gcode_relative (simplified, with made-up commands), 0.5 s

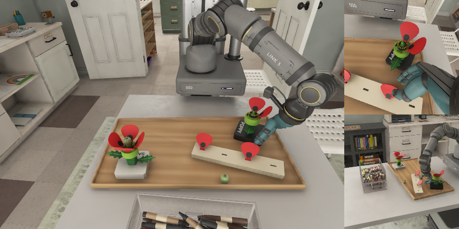R 469 182 74, 28 -58 -77, -77 34 -54, 22, tips 13 22 104, 17 57 105, 3 57 105. Base. Camera 951 7 518, -80 -13 -59, -13 99 -5

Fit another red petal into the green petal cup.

G91 G1 X1.8 Y-1.7 Z-2.2 A-0.3 B0.1 C2.2 S22.7
